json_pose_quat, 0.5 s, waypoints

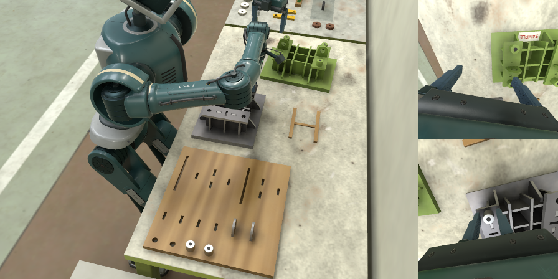R 360 147 951, 0 0 -100, 0 -100 0, 34. L 360 440 1019, -1 1 -100, 93 -36 -1, 110. Base. Camera 500 -1037 1875, -17 68 -71, 97 25 0
{"right": {"position": [0.360, 0.147, 0.951], "rotation": [0.000, -1.000, 0.001, -0.002], "gripper": 0.034}, "left": {"position": [0.360, 0.440, 1.019], "rotation": [0.005, -0.825, -0.565, 0.001], "gripper": 0.110}, "base": [0.000, 0.000, 0.000]}

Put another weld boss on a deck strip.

{"right": {"position": [0.358, 0.125, 0.985], "gripper": 0.040}, "left": {"position": [0.360, 0.440, 1.020]}}
